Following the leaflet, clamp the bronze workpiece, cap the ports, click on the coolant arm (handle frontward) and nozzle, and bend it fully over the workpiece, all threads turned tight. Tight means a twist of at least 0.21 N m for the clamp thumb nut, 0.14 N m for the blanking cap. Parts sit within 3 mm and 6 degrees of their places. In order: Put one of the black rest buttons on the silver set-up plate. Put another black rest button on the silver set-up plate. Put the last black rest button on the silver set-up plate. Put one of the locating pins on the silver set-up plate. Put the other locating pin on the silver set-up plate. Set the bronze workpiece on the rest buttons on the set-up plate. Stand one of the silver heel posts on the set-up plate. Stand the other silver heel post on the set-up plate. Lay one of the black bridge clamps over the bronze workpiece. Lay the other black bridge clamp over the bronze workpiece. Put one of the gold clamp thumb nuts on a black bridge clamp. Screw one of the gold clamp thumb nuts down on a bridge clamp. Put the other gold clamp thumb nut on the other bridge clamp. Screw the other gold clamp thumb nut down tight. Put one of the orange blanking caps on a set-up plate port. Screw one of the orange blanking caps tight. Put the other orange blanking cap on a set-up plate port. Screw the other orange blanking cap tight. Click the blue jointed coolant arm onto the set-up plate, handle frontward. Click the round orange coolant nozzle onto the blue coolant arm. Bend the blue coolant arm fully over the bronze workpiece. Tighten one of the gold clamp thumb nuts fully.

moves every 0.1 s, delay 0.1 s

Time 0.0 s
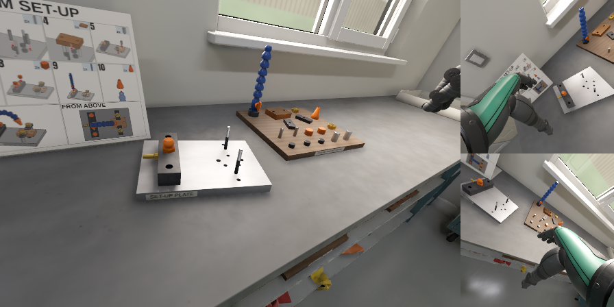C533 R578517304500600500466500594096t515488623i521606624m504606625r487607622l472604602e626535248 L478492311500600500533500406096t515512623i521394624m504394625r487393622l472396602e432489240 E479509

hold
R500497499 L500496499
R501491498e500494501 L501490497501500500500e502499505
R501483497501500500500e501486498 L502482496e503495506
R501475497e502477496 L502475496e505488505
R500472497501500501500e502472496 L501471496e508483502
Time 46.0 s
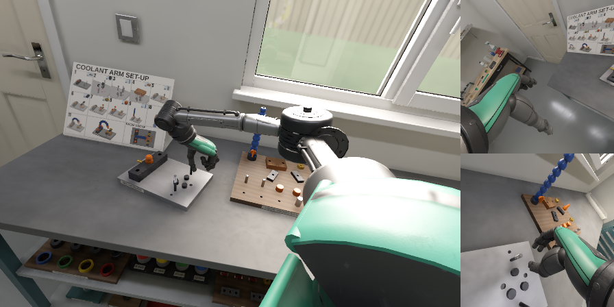C533 R491608385500600500589500546030t515524625i524569626m506569625r490540566l478539558e544545338 L410504303501600500580500440096t515512623i521394624m504394625r487393622l472396602e423512224 E447526

R524498501500481500500l500500501
R524498502500481500500
R524498502500480500500
R524498501500480500500
R524498501501481500500
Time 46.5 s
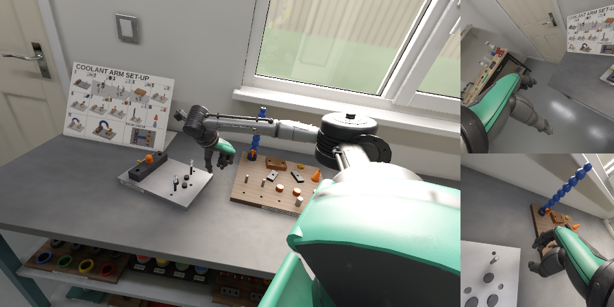C533 R503607386500600500568500573030t515524625i524569626m506569625r490540566l479539560e563544334 L410504303501600500580500440096t515512623i521394624m504394625r487393622l472396602e423512224 E447526

R524498501501481499500
R524498501500481499500
R524498502500481500500
R524498502500481500500e531502477
R524498502500480500500e530504476
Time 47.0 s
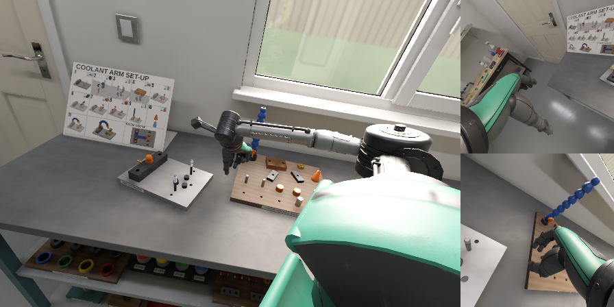C533 R515606387501600500540499592030t515524625i524569626m506569625r490540566l479539560e580544324 L410504303501600500580500440096t515512623i521394624m504394625r487393622l472396602e423512224 E447526

R523499501500480500500
R523498501500481501500
R522499500500483500500
R517498501500487500500
R511499501500491500500
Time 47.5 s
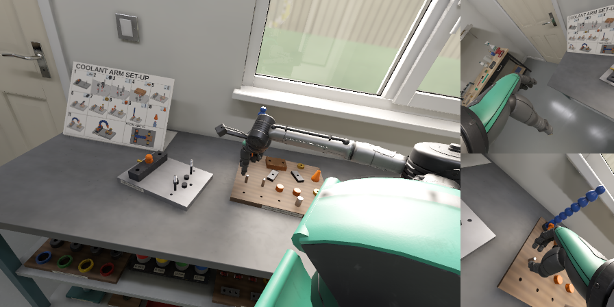C533 R526606387500600501507499600030t515524625i524569626m506569625r490540566l479539560e593544312 L410504303501600500580500440096t515512623i521394624m504394625r487393622l472396602e423512225 E447526

R506500501500495500500
hold
hold
hold
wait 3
R501505500t500506500i500494500m500495500
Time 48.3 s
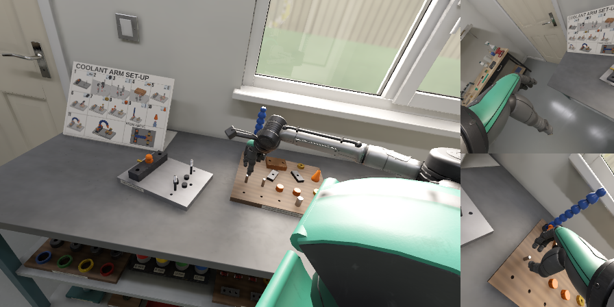C533 R529605388500600501498499600030t515524625i524569626m506569625r490540566l479539560e595544309 L410504303501600500580500440096t515512623i521394624m504394625r487393622l472396602e423512224 E447526

R502511500499500501500
R502516500t500506500i500493500m500495500
R501517500t500505500i500493500m500495500
R501515500t500505500i500493500m500495500
R500512500t500505500i500493500m500495500
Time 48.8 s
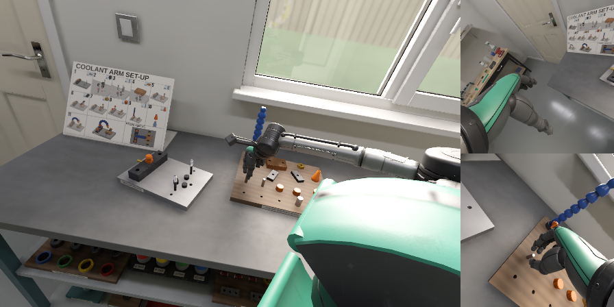C533 R530612388500600500499500600015t515532625i524560626m506562625r490540566l479539560e595544309 L410504303501600500580500440096t515512623i521394624m504394625r487393622l472396602e423512224 E447526

R500509499t500505500i500493499m500495500
R500506500t500505500i500493499m500495500
Rt499505500m500495500
R500501500t499501500m500495500
Rt500505498i499499499m500499499l500500499
